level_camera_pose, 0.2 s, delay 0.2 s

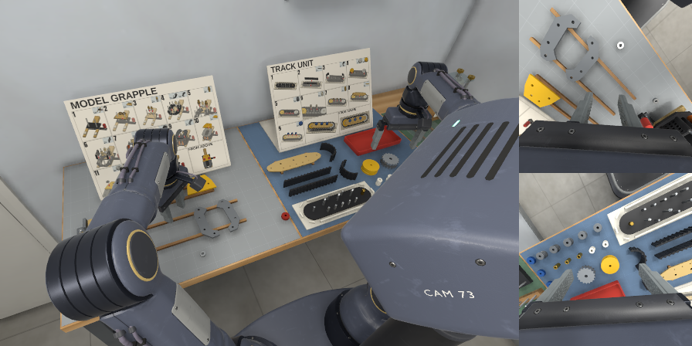R 426 588 676, 0 100 0, -100 0 -6, 110. L -195 636 451, 0 100 0, -42 0 -91, 42. Base. Camera 749, 3 73 68, 100 -4 0
R607647419500600500400500494110 L451659363500600500458500409042 B500500500

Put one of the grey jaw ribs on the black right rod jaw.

L476667375500600500423500437042
